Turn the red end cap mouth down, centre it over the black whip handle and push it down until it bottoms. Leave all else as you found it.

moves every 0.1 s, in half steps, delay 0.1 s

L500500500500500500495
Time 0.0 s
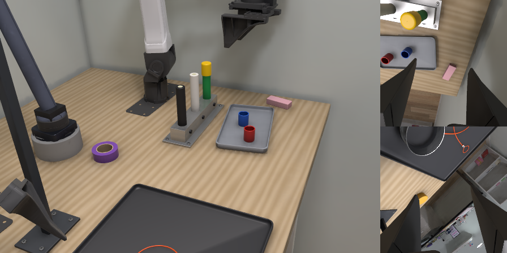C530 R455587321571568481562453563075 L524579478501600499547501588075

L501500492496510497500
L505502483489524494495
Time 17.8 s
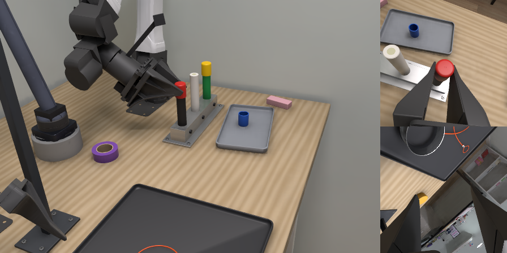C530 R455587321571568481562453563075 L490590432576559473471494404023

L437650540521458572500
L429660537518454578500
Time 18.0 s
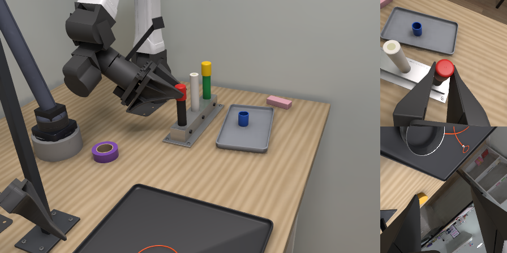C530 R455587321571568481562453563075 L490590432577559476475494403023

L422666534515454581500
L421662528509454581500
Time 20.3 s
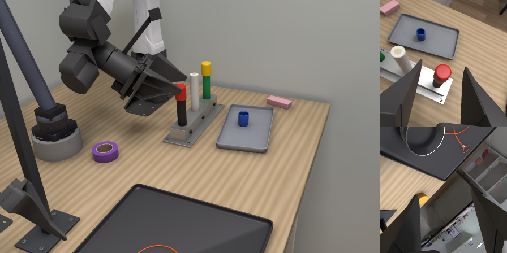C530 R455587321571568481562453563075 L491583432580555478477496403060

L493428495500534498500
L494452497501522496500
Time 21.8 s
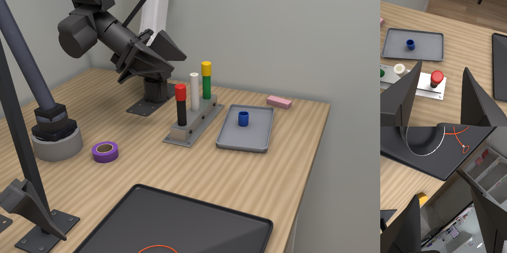C530 R455587321571568481562453563075 L489572432575555464460496409060

done
